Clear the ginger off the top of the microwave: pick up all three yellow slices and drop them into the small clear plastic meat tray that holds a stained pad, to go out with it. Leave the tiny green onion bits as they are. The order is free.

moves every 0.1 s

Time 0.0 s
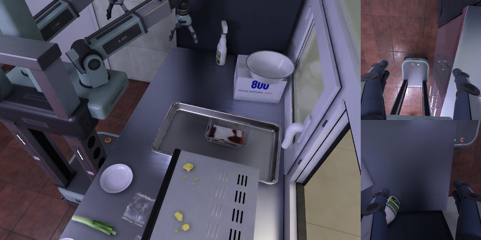C548 R504678566500600500404500528126t500425646i512574647m488574647e484623552 L407668615500600500596500472126t500575645i512426647m488426647e391614597

R499499500 L499499500
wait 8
R500499499
R500498491
R500497480500501500500
R501496466499503500500
R501496455497506500500
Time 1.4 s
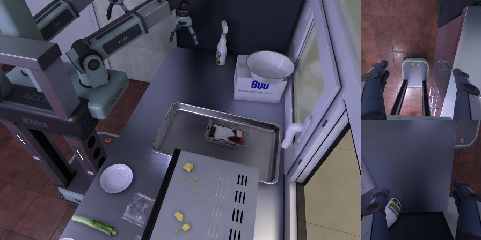C548 R504677560500600500404500529126t500425646i512574647m488574647e484622547 L407668615500600500596500472126t500575645i512426647m488426647e391614597

R502495445495510501500
R502494438494514501500
R503494435493516501500
R503495434492517501500
R504495434492517501500
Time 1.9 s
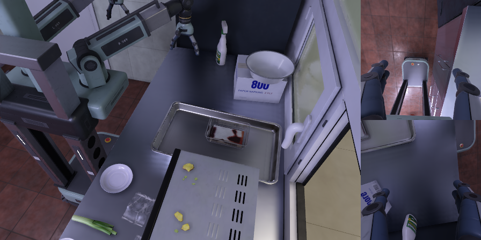C548 R506675533498600492412502548126t500425646i512574647m488574647e485621528 L407668614500600500596500472126t500575645i512426647m488426647e391614597

R503495435492518500500
R503495435491518500500
R503495435491517499500
R504495434491517499500
R504496434491517498500
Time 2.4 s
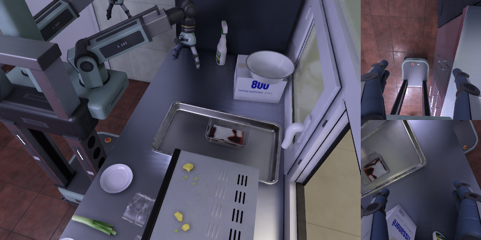C548 R508674504494598481428509569126t500425646i512574647m488574647e488621510 L407668614500600500596500472126t500575645i512426647m488426647e391614597

R504496434491517498500
R503496435491517498500
R503496435490517497500
R503496435490517497500
R504497435490516497500
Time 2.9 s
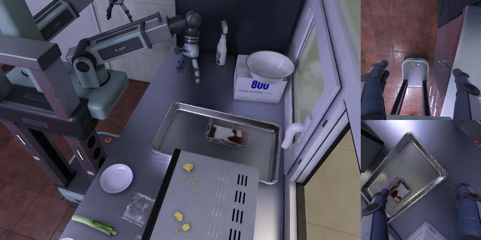C548 R510672474491595470449522583126t500425646i512574647m488574647e491621491 L407668614500600500596500472126t500575645i512426647m488426647e391614597

R504497434490516496500
R504497434490516496500
R503497435490516495500
R503497435490516495500
R503497435490516494500
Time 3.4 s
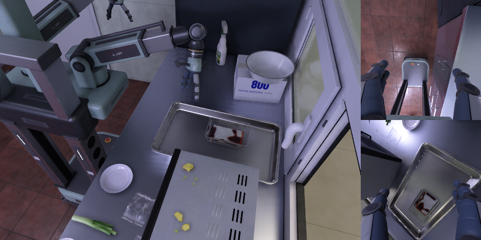C548 R512671444488591459473536589126t500425646i512574647m488574647e495623473 L407668614500600500596500472126t500575645i512426647m488426647e391614597

R503497434490516494500
R503498435490515494500
R502498435490515494500
R502498435489515493500
R501498434489515493500
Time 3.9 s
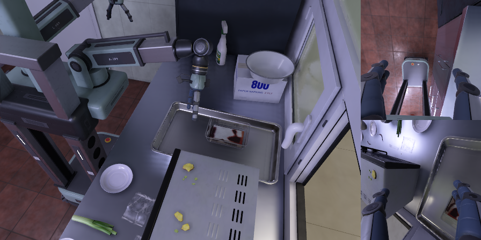C548 R513671417485586451495549587126t500425646i512574647m488574647e499625453 L407668614500600500596500472126t500575645i512426647m488426647e391614597

R501499435489514493500
R500499436490513493500
R499500439491511493500
R497500446494508495500
R496501455496505497500
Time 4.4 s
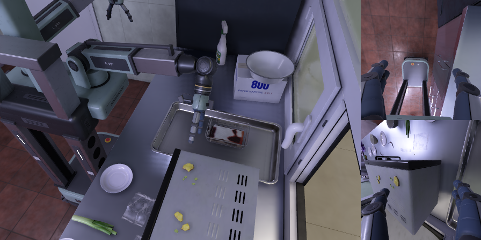C548 R513671386483579442519561577126t500425646i512574647m488574647e502627433 L407668614500600500596500472126t500575645i512426647m488426647e391614597

R496501467
R496500478498501499500
R497499489
R498499496
hold
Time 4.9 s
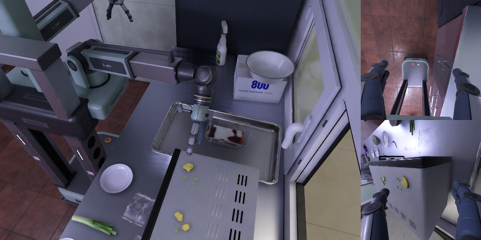C548 R512672376482578440522562575126t500425646i512574647m488574647e502628425 L407668614500600500596500472126t500575645i512426647m488426647e391614597

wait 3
R499498501
R499497502
hold
R499497502
hold
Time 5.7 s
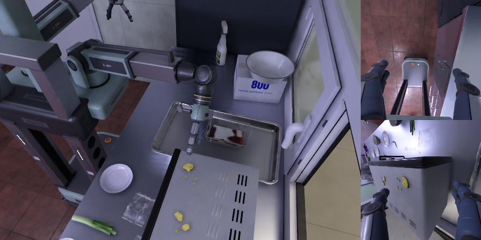C548 R512671376482578440522562575126t500425646i512574647m488574647e501628425 L407668614500600500596500472126t500575645i512426647m488426647e391614597

hold
hold
R498500494500501501500t500503501i500498501m500498501
R496502486500502503500t500511504i500492503m500492503
R495509480499504505500t500503501i500497501m500497501
R495517479499505507500t500511503i500491502m500491502
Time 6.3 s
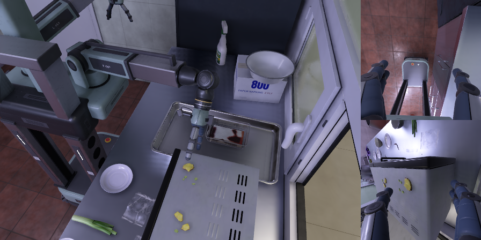C548 R511674371477577441522564574120t500431648i512569649m488569649e503629422 L407668614500600500596500472126t500575645i512426647m488426647e391614597

R496522482498505507500t500520504i500484504m500484504
R497523487499505507500t500497497i500502498m500502498
R498519493t500497499i500502499m500502499
R498514497t500487495i500511496m500511496
R498507499t500493497i500506497m500506497
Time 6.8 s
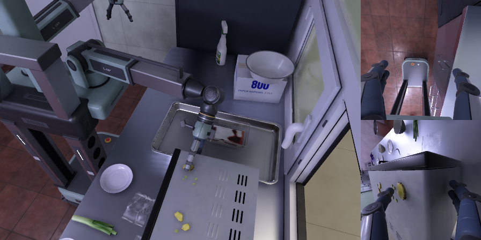C548 R510682367468574441521566572118t500433647i512568648m488568648e508639416 L407668614500600500596500472126t500575645i512426647m488426647e391614597

Ri500504498m500504498
hold
hold
hold
R499502499
R499506498
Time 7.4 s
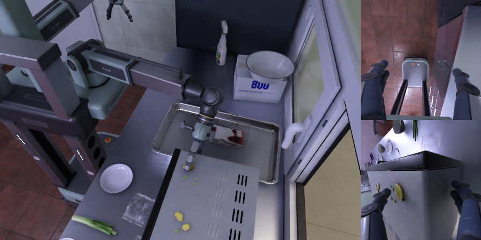C548 R510684366469575441521566572124t500429645i512570647m488570647e508640416 L407668614500600500596500472126t500575645i512426647m488426647e391614597

R499506498
R499502499
hold
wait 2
R499500501
R499502501
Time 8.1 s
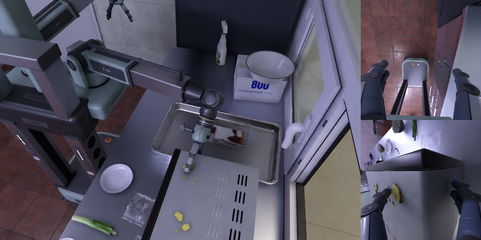C548 R510685366469575441521566572124t500429645i512570647m488570647e508641415 L407668614500600500596500472126t500575645i512426647m488426647e391614597

R499504501
R500505501
R500505501
R499506501
R499498501
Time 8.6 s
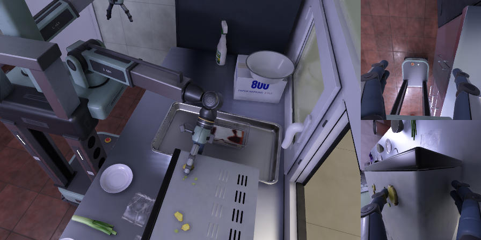C548 R510687366469574441521566572126t500426644i512570647m488570647e508643415 L407668614500600500596500472126t500575645i512426647m488426647e391614597

R499497500500500500500t500503502
Rt500504502
Rt500504502
hold
hold
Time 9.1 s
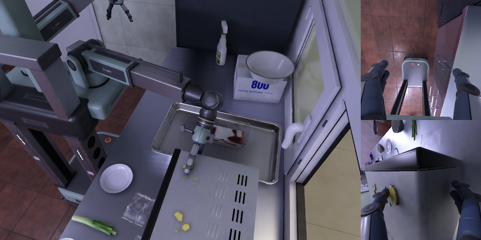C548 R510687366469574441521567572125t500428646i512570647m488570647e508643415 L407668614500600500596500472126t500575645i512426647m488426647e391614597

R499498501
Rt500503501
hold
Rt500503501
hold
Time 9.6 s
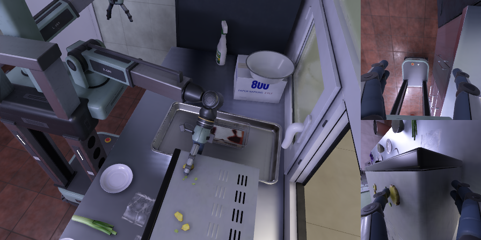C548 R510687366469574441521566572124t500429646i512570647m488570647e508643415 L407668614500600500596500472126t500575645i512426647m488426647e391614597

hold
Rt500503500
R499498501
hold
hold
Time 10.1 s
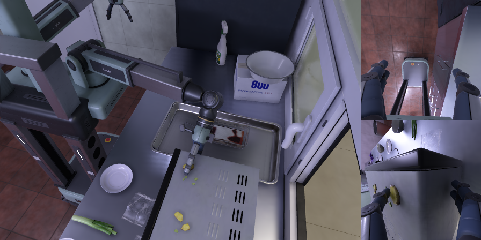C548 R510686366469574441521566572123t500430645i512570647m488570647e508642415 L407668614500600500596500472126t500575645i512426647m488426647e391614597

R501498505
R502498509t500502501
R503499514
R504499516
R505499518t500501501
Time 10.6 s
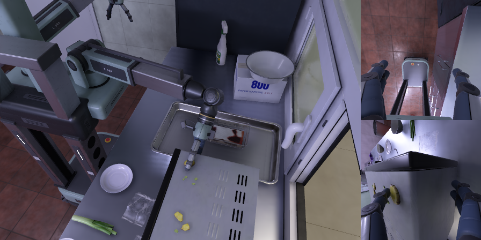C548 R511686370469574441521566572123t500430646i512570647m488570647e508642419 L407668614500600500596500472126t500575645i512426647m488426647e391614597

R505499519
R505499519
R504499518
R503498516t500502500
R502498512
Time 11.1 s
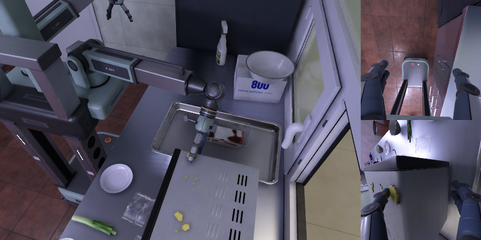C548 R513686378469574441521566572123t500429646i512570647m488570647e510642425 L407668614500600500596500472126t500575645i512426647m488426647e391614597

R501498507
hold
R499494501t500501500
R499491499
R499491499t500499500
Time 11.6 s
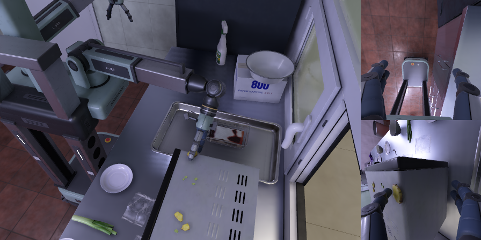C548 R513685378469574441521566572122t500431646i512570647m488570647e510641426 L407668614500600500596500472126t500575645i512426647m488426647e391614597

hold
hold
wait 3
R499496501t500512500i500488500m500488500
R499494501
R499493500500500499500t500510500i500489500m500489500
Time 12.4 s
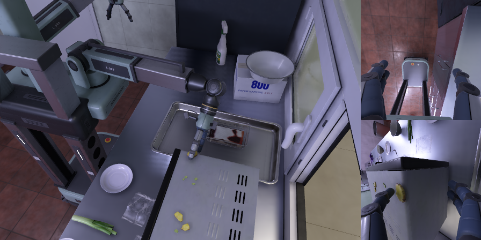C548 R513683378469574441521566572105t500438646i512560647m488560647e510640426 L407668614500600500596500472126t500575645i512426647m488426647e391614597

R499493500500499499500t500506500i500489500m500489500
R499493500500499499500t500504500i500489500m500489500
R498493500500499499500t500505500i500489500m500489500
R498493499500499498500t500506499i500489494m500489494
R498493499t500508500i500488490m500488490
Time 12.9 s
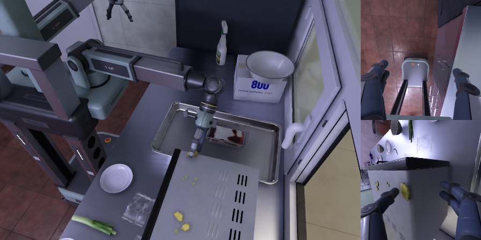C548 R513681378471575441521566572080t500447646i512544646m488544646e509637426 L407668614500600500596500472126t500575645i512426647m488426647e391614597

R498493498t500509499i500494494m500494494
R498494498500499499500t500509495i500496493m500496493
R498494497t500509492
R498495497501499498500t500507492
R498495496t500504494
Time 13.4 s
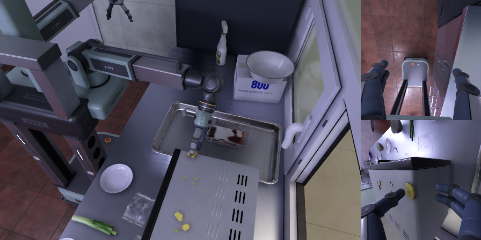C548 R513679376473576441521565573057t500461639i512535635m488535635e507635425 L407668614500600500596500472126t500575645i512426647m488426647e391614597

R498496496500499498500t500503496
R498496496t500502502i500497499m500497499
R498497496500499499500t500498502i500499500m500499500
R497498496500499499500t500500499
R497498495500499498500t500501496i500501500m500501500
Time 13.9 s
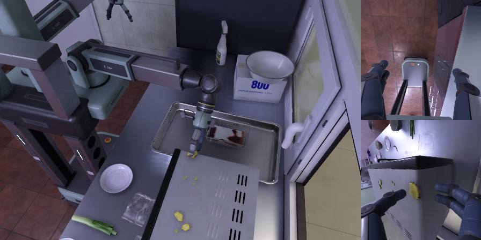C548 R512678374475576441522564573054t500463637i512534634m488534634e506634423 L407668614500600500596500472126t500575645i512426647m488426647e391614597

R497499495500499498500t500501497i500501500m500501500
R497499495
R498499496500499499500
R498500496500499499500
R498500496500499499500
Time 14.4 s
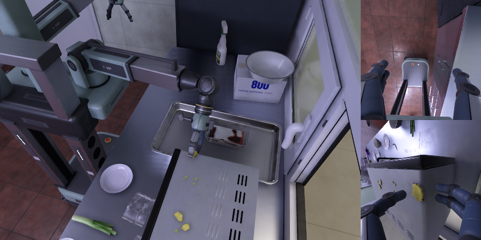C548 R512678372478577440522564574054t500464634i512535635m488535635e504634421 L407668614500600500596500472126t500575645i512426647m488426647e391614597

R497500496500499499500
hold
R498499499
hold
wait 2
R499499500
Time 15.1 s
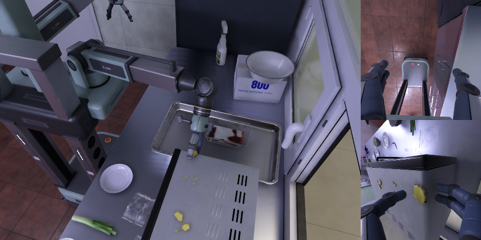C548 R511679370479577440522563574054t500464634i512535635m488535635e503634420 L407668614500600500596500472126t500575645i512426647m488426647e391614597

R499500498
R498501496
R498502495
R498502495
R498500496
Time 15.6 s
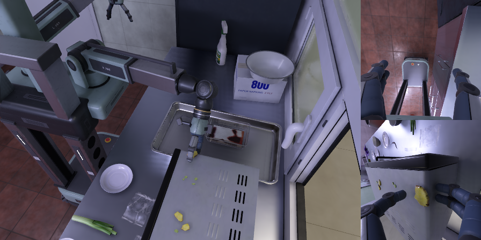C548 R511680368479577440522563574054t500464634i512535635m488535635e502635419 L407668614500600500596500472126t500575645i512426647m488426647e391614597

R498499497
hold
hold
hold
R499500503500501501500t500505496i500495496
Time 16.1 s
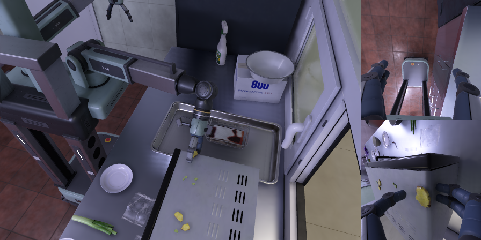C548 R510680368479577440522563574054t500464634i512535634m488536634e502635418 L407668614500600500596500472126t500575645i512426647m488426647e391614597

R499502505500501502500
R500504506500501502500i500501500
R500504504500501502500t500499502i500500501m500497499
Rt500504501i500496500m500493498
Rt500501500i500499500m500499500
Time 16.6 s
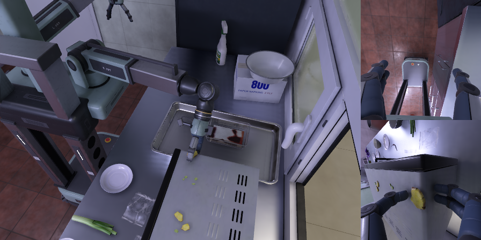C548 R510682369476577441521564574045t500469632i512530632m488531633e504637419 L407668614500600500596500472126t500575645i512426647m488426647e391614597

Rt500504499i500496498m500496499
Rt500500499i500500499m500500499
Ri500499499m500499499
Rt500499499i500501500m500500498
Rt500499499
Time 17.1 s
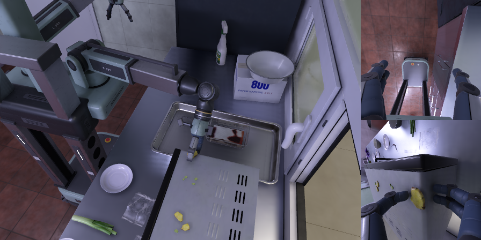C548 R510682369476577441521564574044t500469630i512530631m488530631e504637419 L407668614500600500596500472126t500575645i512426647m488426647e391614597

R499498501i500501499
Rm500500499
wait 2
Rt500506500i500495500m500495500
R499498500
Rm500495500
Rt500499500i500495500m500499500
Rt500500499i500499500m500498499
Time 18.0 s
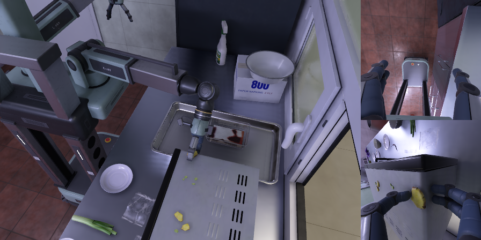C548 R510681369476577441521564574037t500472630i512526631m488527631e504637419 L407668614500600500596500472126t500575645i512426647m488426647e391614597

Rt500502498i500499499m500497498
Rt500502499
R499498500t500503499i500498499m500497499
R499497501t500502500
R500497502
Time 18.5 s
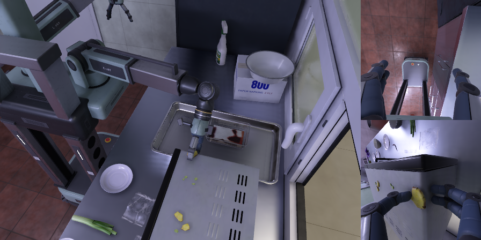C548 R510681369476577441521564574034t500475628i512525630m488526630e504637419 L407668614500600500596500472126t500575645i512426647m488426647e391614597

R500497502i500498500m500497500
R500497503t500501500i500498500m500497500
Rm500497500
R499497502t500502500i500498500
Rt500503500i500498500m500497500
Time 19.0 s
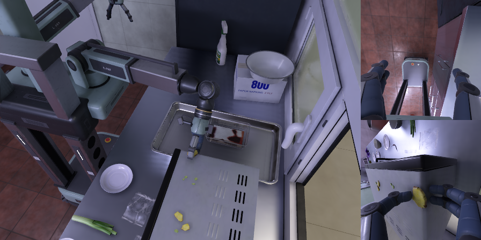C548 R511681370476577441521564574029t500476628i512522629m488523630e504636419 L407668614500600500596500472126t500575645i512426647m488426647e391614597

Rt500502500
Rt500502500i500498500
Rt500501500i500499500
R499498501
hold
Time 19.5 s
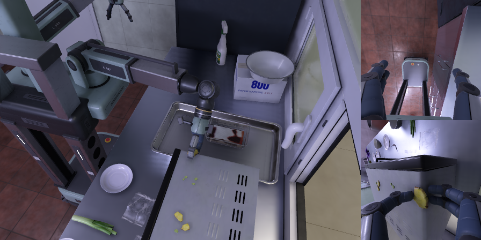C548 R511681370476577441521564574026t500478629i512521629m488522630e504636419 L407668614500600500596500472126t500575645i512426647m488426647e391614597

R499498502m500497500
R500498502
Rt500501500i500499500
R500497501
R499497502i500499500
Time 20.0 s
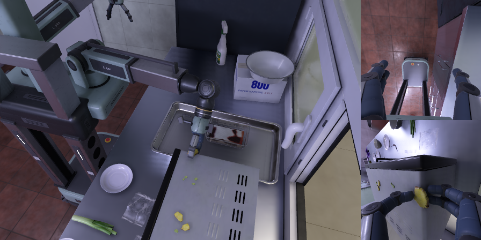C548 R511680370476577441521564574024t500479629i512520629m488520630e504636420 L407668614500600500596500472126t500575645i512426647m488426647e391614597

Rt500501500i500499500m500498499
R499498502
Rt500501500i500499501
R500498502t500501501m500499501
Rt500504501i500496501m500496501
